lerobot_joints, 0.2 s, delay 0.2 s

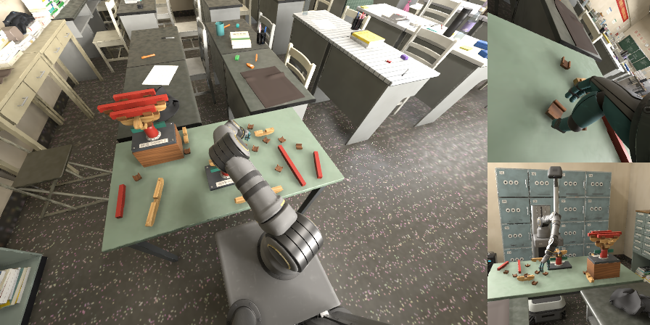R joints -25 68 -35 72 -4 29 71, 627 -51 43, 0 0 -100, 60 -80 0, 47, tips 13 9 104, 17 69 106, 4 70 105. Torso joints 585. Base. Head -17 55. Camera 9 138 767, 55 -17 -82, -30 -96 0
{"j1.pos": -24.6, "j2.pos": 68.0, "j3.pos": -34.9, "j4.pos": 71.6, "j5.pos": -4.0, "j6.pos": 29.1, "j7.pos": 71.2, "grip.pos": 59, "thumb_x.pos": 13.1, "thumb_y.pos": 9.3, "thumb_z.pos": 104.4, "index_x.pos": 17.4, "index_y.pos": 69.0, "index_z.pos": 105.5, "middle_x.pos": 3.6, "middle_y.pos": 69.6, "middle_z.pos": 105.5, "t1.pos": 585.2, "forward.pos": 0.0, "left.pos": 0.0, "turn_left.pos": 0.0, "pan.pos": -17.2, "tilt.pos": 54.9}

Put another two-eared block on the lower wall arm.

{"j1.pos": -24.2, "j2.pos": 71.8, "j3.pos": -34.7, "j4.pos": 69.6, "j5.pos": -3.6, "j6.pos": 27.8, "j7.pos": 72.7, "grip.pos": 59, "thumb_x.pos": 13.1, "thumb_y.pos": 9.2, "thumb_z.pos": 104.4, "index_x.pos": 17.4, "index_y.pos": 69.2, "index_z.pos": 105.5, "middle_x.pos": 3.7, "middle_y.pos": 69.7, "middle_z.pos": 105.4, "t1.pos": 585.2, "forward.pos": 0.0, "left.pos": 0.1, "turn_left.pos": 0.0, "pan.pos": -17.2, "tilt.pos": 54.9}
